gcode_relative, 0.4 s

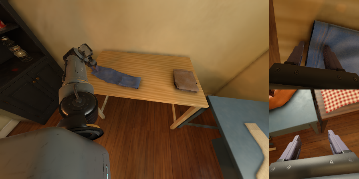R 427 -516 960, 50 -26 -83, -46 -89 0, 71. L -28 922 817, 13 9 -99, 87 -49 7, 52. Base. Head 75 52. Camera 179 73 1447, 16 59 -79, 97 -26 0

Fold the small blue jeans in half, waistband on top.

T2 G91 G1 X3.3 Y-2.2 Z0.1 A-0.1 B-0.3 C0.0 S40.6
